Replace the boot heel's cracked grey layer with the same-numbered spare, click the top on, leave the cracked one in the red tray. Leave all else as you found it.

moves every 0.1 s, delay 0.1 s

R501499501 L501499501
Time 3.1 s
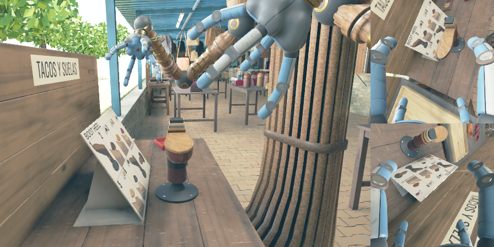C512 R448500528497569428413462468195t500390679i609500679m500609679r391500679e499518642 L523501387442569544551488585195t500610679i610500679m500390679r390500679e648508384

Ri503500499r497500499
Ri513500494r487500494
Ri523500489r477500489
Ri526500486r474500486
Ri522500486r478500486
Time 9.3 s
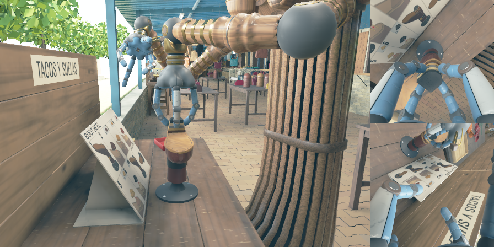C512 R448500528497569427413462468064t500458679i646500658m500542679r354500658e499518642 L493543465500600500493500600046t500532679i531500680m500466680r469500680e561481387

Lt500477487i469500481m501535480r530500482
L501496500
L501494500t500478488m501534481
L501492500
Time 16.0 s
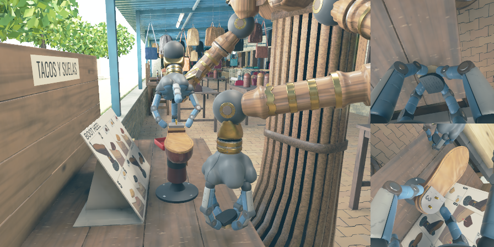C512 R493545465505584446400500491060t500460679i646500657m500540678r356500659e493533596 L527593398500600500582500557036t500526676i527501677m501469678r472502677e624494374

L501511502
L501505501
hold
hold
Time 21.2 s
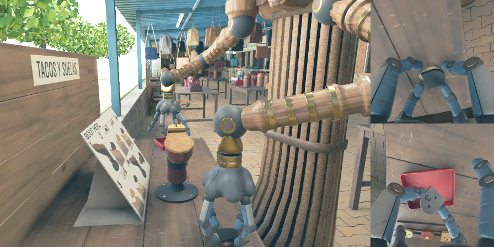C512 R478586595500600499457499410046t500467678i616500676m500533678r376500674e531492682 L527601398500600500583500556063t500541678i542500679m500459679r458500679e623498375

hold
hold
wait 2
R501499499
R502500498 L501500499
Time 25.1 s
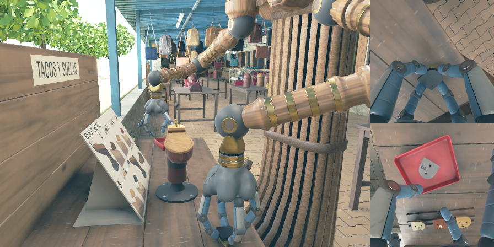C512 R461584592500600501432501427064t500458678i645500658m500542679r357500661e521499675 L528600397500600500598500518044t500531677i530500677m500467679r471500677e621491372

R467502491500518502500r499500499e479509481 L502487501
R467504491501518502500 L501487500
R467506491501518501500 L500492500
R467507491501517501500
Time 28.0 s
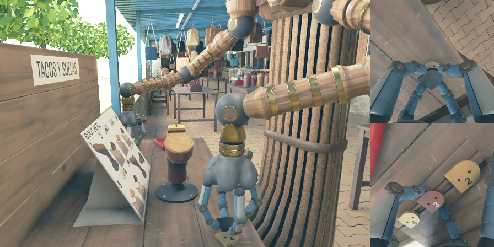C512 R427599583500600503402500481049t500466679i646500657m500535679r354500657e503512652 L528594397500600500598500518044t500531677i530500677m500467678r471500677e622488371

Rt500505497i499500501m500492496r501500501
Rt500512496i495500504m500484494r504500504
Rt500515493i491500507m500479490r506500505
Rt500514494i492500507r509500507
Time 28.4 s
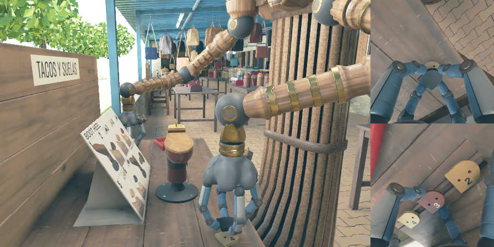C512 R427599583500600503402500481046t500467678i644500659m500533678r357500660e503512652 L528594397500600500598500518044t500531677i530500677m499467679r471500677e622488371

R501495500i492500506r508500506 L503495497
R501487500i492500506r508500506 L505489492499499501500
R501477500500498500500i492500506r508500505e494488504 L508480485497497503500e514486496
R502468498500495500500i492500505r507500504e492483506 L512472478496495504500e522481495
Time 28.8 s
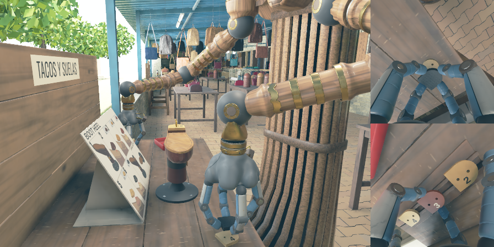C512 R427596583500600503402500481045t500468678i634500667m500532678r366500668e503511652 L529591396500600499598500518044t500531677i530500677m499467679r471500677e624486370

R505465494500488500500e491481506 L516467472495493505500e528480497
R508469490500477500500i498500501r505500503e489480505 L518466469494492505500e532480498
R509472487500471500500i496500502r507500504e487478504 L518467466493491506500e534481501
R509473486500470499500i495500503 L519469466493490507500e536484503
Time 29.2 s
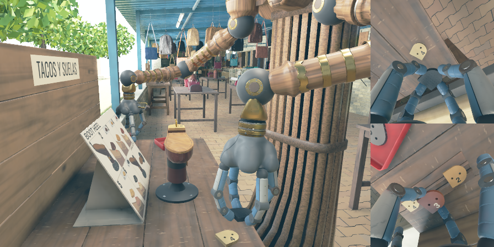C512 R429582580498600503408499461045t500468678i626500672m500532678r374500672e499503656 L535578383493599491596509527044t500531677i530500677m499467679r471500677e637477369

R509473486500469499500 L520470466492490508500
R510473486500469499500 L521473467491489508500
R510473486500470499500 L521476468491488508500
R510474487500470500500e488476500 L521479469490488508500t499488495i487498495m500524488r514498494e532498511
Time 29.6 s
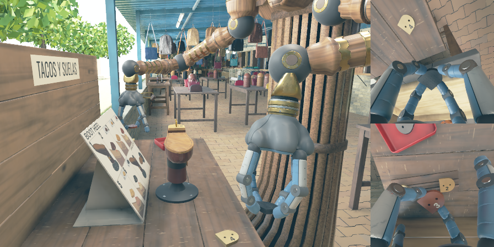C512 R433570574497600503437500423045t500468678i622500675m500532678r380500676e494493658 L543564367484596477588524540044t500531677i530500677m499467679r471500677e655471372

R509474487500470500500e488475500 L521481470490489508500e530500512
R509473487500470499500e488477498 L520482470490489509500e528503513
R509473486499470499500e489479497 L519482472491488509500
R509473486499470499500e490479497 L518483473491489508500
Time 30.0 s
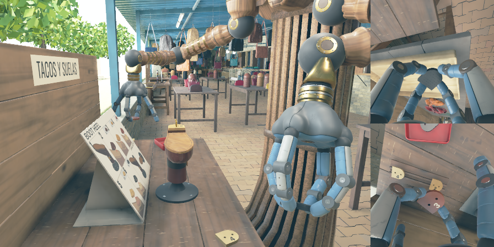C512 R437559567496600502479501402045t500468678i621500675m500532678r380500676e489482658 L552556353477589460576542550044t500531678i530500678m499467678r471500678e670471378

R509474487500470500500e489479495 L515486478492491506500
R510474486500470500500e489479495 L511490485495494504500
R511474484500470499500 L506494492497497502500
R513475481500470499500 L503497497498498501500
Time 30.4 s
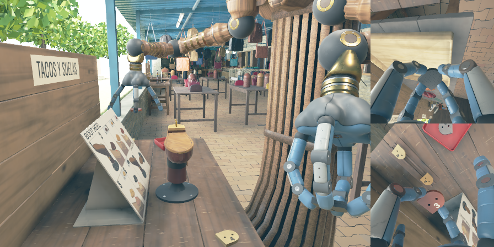C512 R441547561496600499527501404045t500468678i621500675m500532678r380500676e485473657 L558549342475582448564554555044t500531678i530500678m499467678r471500678e678473383

R516478476500470500500
R520480470500469500500
R524483465500471500500e481488477
R527487459500473499500e478490470
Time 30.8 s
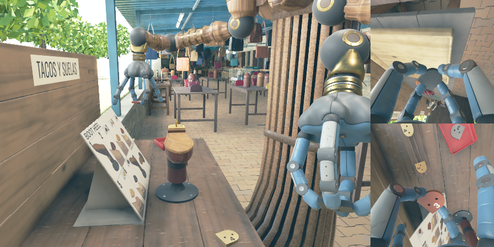C512 R448537549497600498568501427045t500468678i621500675m500532678r380500676e479466651 L559549341476581447562555556044t500531678i530500678m499467678r471500678e679474383

R529492456500476499500e477495464
R529496455499480500500e478498460
R529499455499483500500e480502460
R530501456499485499500e481503454
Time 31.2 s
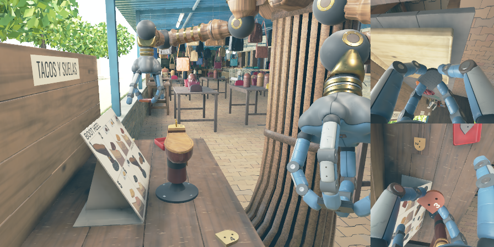C512 R461533530498600498591501458045t500468678i621500675m500532678r380500676e469462636 L559549341476581447562555556044t500531678i530500678m499467678r471500678e678474383

R530502456499486500500
R529503456499487500500
R529502456500486500500
R530502456500486500500e489501447
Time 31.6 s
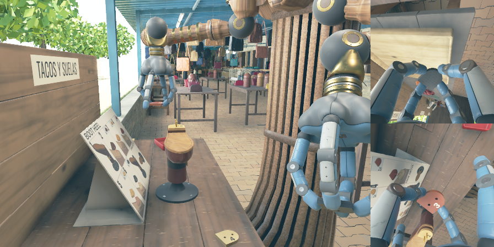C512 R474534509499600497598501479045t500468678i621500675m500532678r380500676e461464615 L559549341476581447562555555044t500531678i530500678m499467678r471500678e679474383

R529502456499487500500e492500450
R528502459499487500500e496503450
R523502466499489499500e498503460
R516501477499492499500
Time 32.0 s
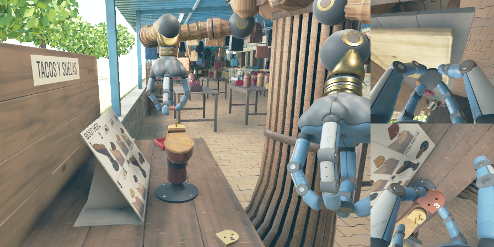C512 R486535489499600498600501500045t500468678i621500675m500532678r380500676e457464591 L559549341476581447562555556044t500531678i530500678m499467678r471500678e679473383

R509500488499496500500
hold
R501499501
R501499502499500500500 Lt499487494i488498495m501524488r514497494
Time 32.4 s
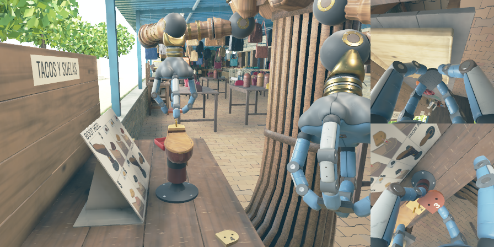C512 R491536481500600497600500508045t500468678i621500675m500532678r380500676e457464582 L559549341476581447562555555044t500531678i530500678m499467678r471500678e679473383

hold
hold
hold
R500500502
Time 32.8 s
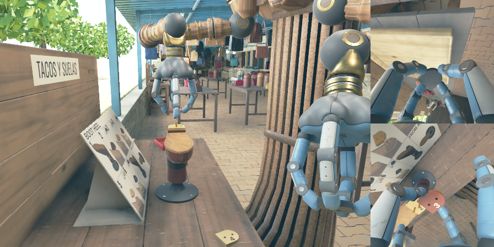C512 R491536482500600497600500508045t500468678i621500675m500532678r380500676e457464583 L559549341476581447562555555044t500531678i530500678m500467678r471499678e679473383

L500498502
R500499502
hold
hold
R502499492
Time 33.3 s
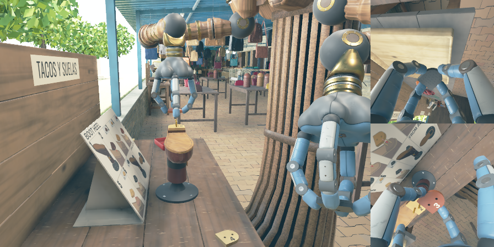C512 R491536482500600497600500508045t500468678i621500675m500532678r380500676e457465583 L558549341476581447562555555044t500531678i530500678m500467678r471499678e679473383

R503500483
R503500477500499501500
R503499475
R503499475 Lt499488494i488497494m499525487r513499494
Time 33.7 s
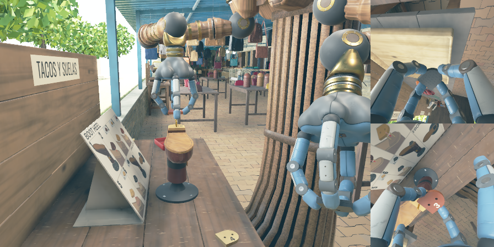C512 R492536475500600497600501509045t500468678i621500675m500532678r380500676e458465576 L559549341476581447562555555044t500531678i530500678m500467678r471499678e678473383

R503501478500500500500e503498476
R502505486
R501508494
R500508500
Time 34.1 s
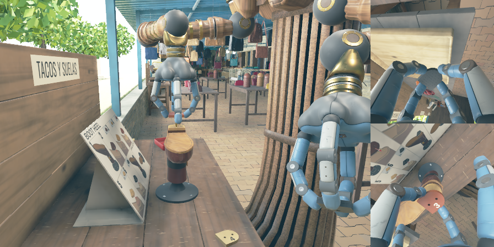C512 R493537465500600498600500509045t500468678i621500675m500532678r380500676e459464565 L559549341476581447562555556044t500531678i530500677m500467678r471500678e678473383

R500506502
R501504502
R501503501
R500502501
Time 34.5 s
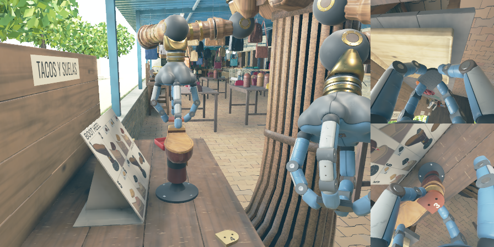C512 R493540464500600497600501509045t500468678i621500675m499532678r380500676e459467565 L558549341476581447562555555044t500531678i530500677m500467678r471500678e678473383

Rt500514494m502481492r501500500
hold
Rr502500500
Rm500480491r503500501
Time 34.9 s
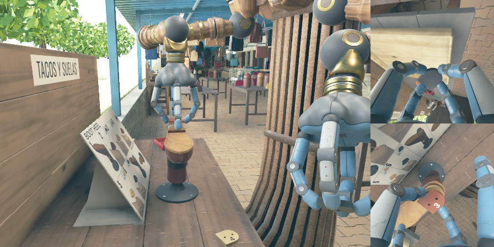C512 R493541464500600497600501509045t500468678i621500675m500533678r381500676e460467565 L559549341476581447562555555044t500531678i530500677m500467678r471500678e679473383

hold
R501501502 Lt499487494i489497495
R501505502
R500507502
R500507501
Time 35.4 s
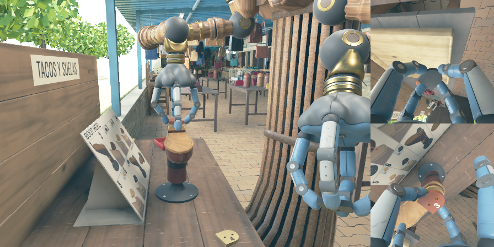C512 R493542464499600497600501509045t500468678i621500675m500533678r384500677e460468565 L559549341476581447562555555044t500531678i530500677m500467678r471500678e679473383

R501505501
hold
R500500502 Lt499487494
Lt499487494
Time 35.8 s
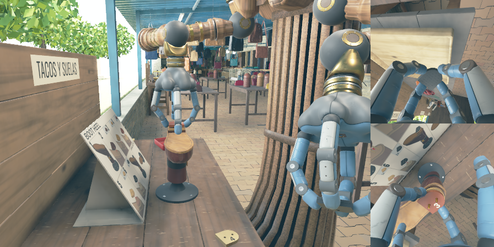C512 R493544464500600497600501509045t500468678i621500675m500533678r384500677e460469565 L558549341476581447562555555044t500531678i530500677m500467678r471500678e678473383

Lt499487494
Rt500508496i501500499m501484493r499500500 Lt499487494
Rt500491503i508500495m501506503r491500496 Lt499487494
Rt500461509i517500489m501536507r481500489 Lt499487494
Rt500434505i520500486m501568503r477500485 Lt499487494
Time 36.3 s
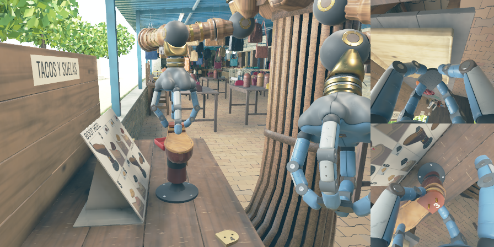C512 R493544464500600497600501509051t500464680i625500673m500535680r379500675e460469566 L559549341476581447562555555044t500531678i530500677m500467678r471500678e678473383

Rt500441499i518500487m500566498r479500485 Lt499487493
R501499501t500465494m500543494 Lt499487493
Rt500482494m500520494r493500494 Lt499487493
Lt499487494
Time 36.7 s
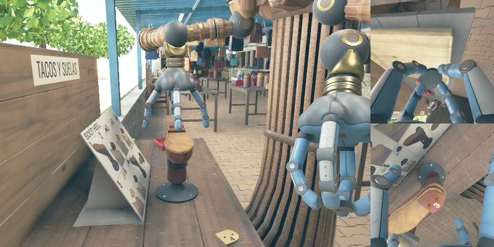C512 R492545464500600497600501509186t500398682i645500658m500604681r356500659e460469566 L558549341476581447562555555044t500531677i530500677m500467678r471500678e678473383

Rt500494498r499500499 Lt499487494
Rt500496499 Lt499487494
Lt499487494
R500495501t500510500m500495500 Lt499487494
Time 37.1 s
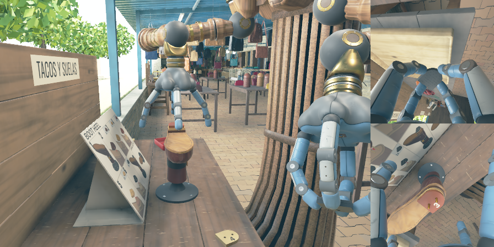C512 R493545464500600497600501509195t500389679i645500659m500609679r354500657e460469565 L558549341476581447562555555044t500531677i530500677m500467678r471500678e679473383

R501485501t500514500m500489500 Lt499487494
R503475498500501500500m500488500 Lt499487494
R507468492500504500500t500508500m500489500e500481486 L501499502t499487494
R513472481500509500500t500505500m500489500 Lt499487494r514498494
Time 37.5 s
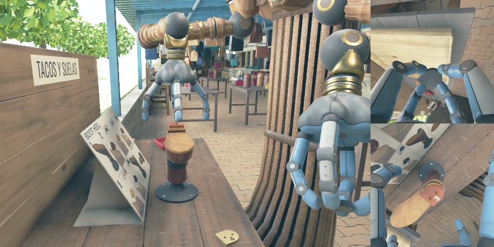C512 R493537463499600497600501507176t500402679i645500659m500598679r354500657e460466565 L558549341476581447562555555044t500531677i530500677m500467678r471500678e679473383

R521487469501514500500t500505500m500488500 Lt499487494
R525499462501517500500t500505500m500488500 Lt499487494
R526503460500518500500t500507500m500488500e517504453 Lt499487494
R526502461499518500500t500508500m500488500e518501456 Lt499487494
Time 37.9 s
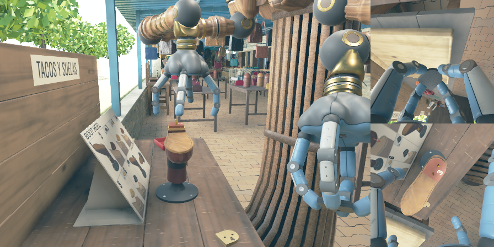C512 R502532448499600499599501484155t500409679i645500659m500584679r354500657e463463549 L559549341476581447562555556044t500531677i530500677m500467678r471500678e679474383

R526502462499518500500t500508500m500488500e520501457 Lt499487494
R526502462500518500500t500508500m500488500e523503457 Lt499487494
R526502461499517500500t500508500m500488500e526503456 Lt499487494m500525487
R526504461499517500500t500508500m500488500e527504460 Lt499487494i490497496
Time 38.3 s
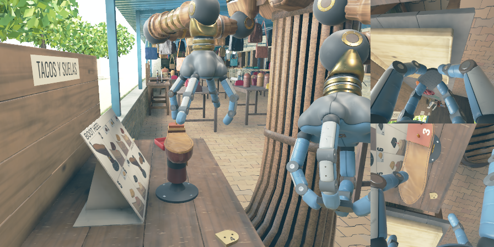C512 R514533430499600500590501457130t500420679i645500659m500570679r354500657e472463529 L559549341476581447562555555044t500531677i530500677m500467678r471500678e678474383

R525508461499518500500t500508500m500488500e529506462 Lt499487494
R523515463499518500500t500508500m500488500e531508463 Lt499487494
R521523465499517500500t500511500m500488500e533513465 Lt499487494
R518532468499516500500t500512500m500488499e532517472 Lt499487494
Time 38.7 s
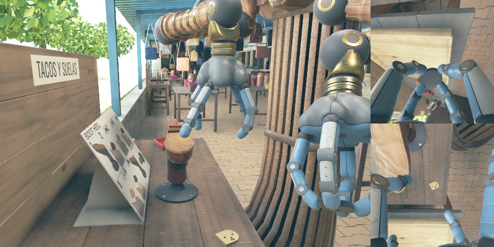C512 R524539412500600501575501434106t500430679i645500659m500555679r354500657e485465512 L559549341476581447562555556044t500531677i530500678m500467678r471500678e678474383

R513541474499515500500t500512500m500488494e530522478 Lt499487494
R508548481498512500500t500513500m500488490e526524483 Lt499487494
R503551488498509501500t500513500m500493493e522525489 Lt499487494
R500552494498507501500t500513496m500496494e519526493 Lt499487494
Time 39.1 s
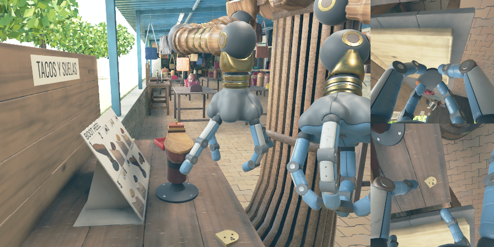C512 R530558401500600501559501419074t500446679i645500659m500540672r354500657e499474501 L559549341476581447562555555044t500531677i530500678m500467678r471500678e678473383

R498554497498505500500t500513491e518527495 Lt499487494
R496553499499504500500t500504497m500498499 Lt499487494
R496550499499504501500t500504501i499500501m500493497r503500503 Lt499487494
R497542500498503501500t500502497i501500499m499500500r499500500 Lt499487494
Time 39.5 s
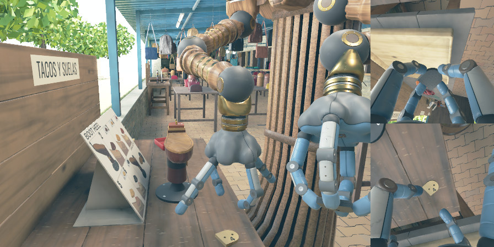C512 R529581399501600502552501414059t500458674i645500659m500537668r354500657e507485498 L559549341476581447562555555044t500531677i530500678m500467678r471500678e678473383

R497530501498502501500t500504498i501500499m500498499r501500500 Lt499487494
R498518501t500506497i498500501m500494498r503500502 Lt499487494r513498494
R499507501499500500500t500500499i502500498m500502501r499500499 Lt499487494
Rt500499497m500504501r497500497 Lt499487494
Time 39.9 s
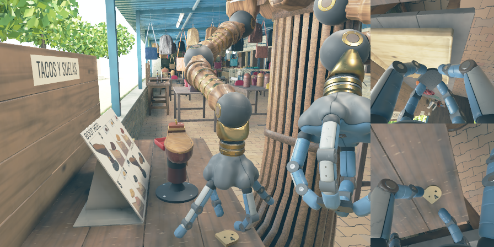C512 R528594398500600501549500413049t500464672i642500661m500532666r360500663e513493498 L559549341476581447562555555044t500531677i530500678m500467678r471500678e678473383

Rt500498497i505500496r494500494 Lt499487494
Ri505500496 Lt499487494
Ri503500497r497500497 Lt499487494
Rt500500499i501500499r497500497 Lt499487494
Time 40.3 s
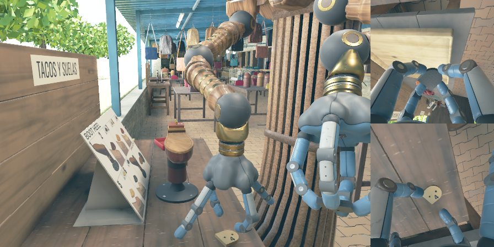C512 R528594398500600500549500413056t500462669i645500658m500538668r360500663e513493498 L559549341476581447562555555044t500531677i530500678m500467678r471500678e678473383

R500498502i501500499r497500497 Lt499487494
Ri503500497r497500497 Lt499487494
Ri503500497r497500497 Lt499487494
Lt499487494
Rr495500496 Lt499487494
R500500502r494500495 Lt499487494
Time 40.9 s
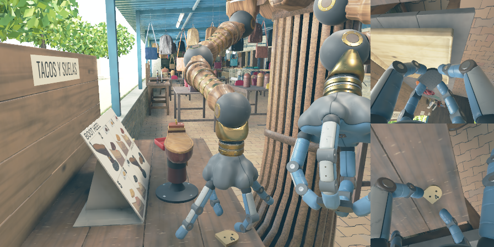C512 R528593398500600500549500413056t500462668i644500659m500538668r363500665e513493498 L559549341476581447562555555044t500531677i530500678m500467678r471500678e678473383

R500507501500501500500 Lt499487494
R500515500r495500496 Lt499487494
R500519500r495500496e517505492 Lt499487494
R500518500r495500496 Lt499487494
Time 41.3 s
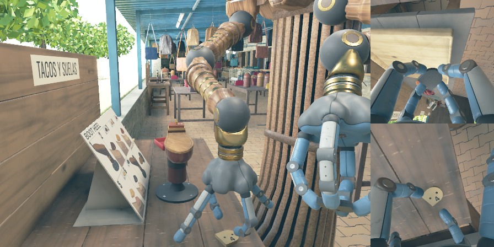C512 R527597398500600500548500412056t500462668i644500660m500538668r360500663e515494497 L559549341476581447562555555044t500531677i530500678m500467678r471500678e678473383

R500514500499501500500r497500497 Lt499487494
R501511502 Lt499487494
R500505503 Lt499487494
Lt499487494
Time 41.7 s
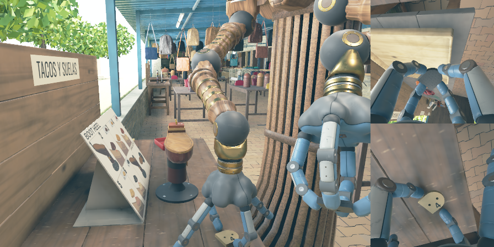C512 R527604398501600500548500412056t500462668i644500660m500538668r355500658e520497496 L559549341476581447562555556044t500531677i530500678m500467678r471500678e678474383

Lt499487494
Lt499487494
R500500501t500501499i502500498m500498497 Lt499487494
Rt500508496m500492495 Lt499487494
R501501501t500512496m500488496 Lt499487494
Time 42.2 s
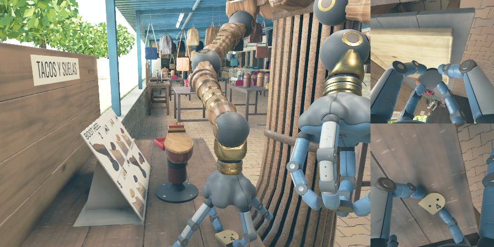C512 R527605398500600500548500412054t500463667i644500660m500537667r354500658e520497496 L559549341476581447562555555044t500531677i530500678m500467678r471500678e678474383

R501501501m500489498 Lt499487494
R501501502t500499501m500498498 Lt499487494
Rt500496501i502500498m500495496r502500502 Lt499487494
Rt500499500i499500501m500494495r507500506 Lt499487494
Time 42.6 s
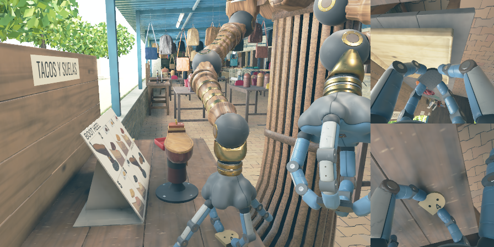C512 R527605397500600500548500412041t500469665i643500660m500531665r354500658e520497495 L559549341476581447562555555044t500531677i530500678m500467678r471500678e678474383

Ri496500503r508500506 Lt499487494i489497495
Rt500504496i496500503m500491497r508500506 Lt499487494
Ri496500503m500492498r508500506 Lt499487494
Ri495500504m500493499r507500505 Lt499487494
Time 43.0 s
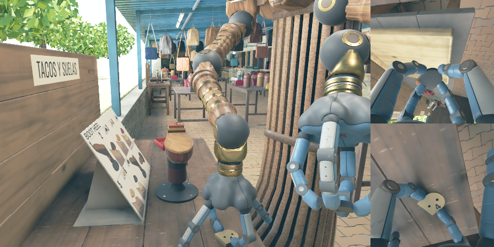C512 R527606397500600500548500412042t500468665i639500664m500529662r362500664e521497495 L559549341476581447562555555044t500531677i530500678m500467678r471500678e678474383

R500500502i495500504r507500505 Lt499487494
Lt499487494
Ri500500499r504500503 Lt499487494
R501501503501500500500 Lt499487494
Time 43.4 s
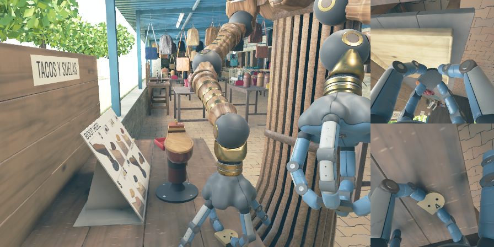C512 R527605397500600499548499412041t500467663i634500668m500528663r366500667e520497495 L559549341476581447562555555044t500531677i530500678m500467678r471500678e678474383

Ri501500499 Lt499487494
Ri497500502r503500502 Lt499487494
R500500503 Lt499487494
R500498503 Lt499487494
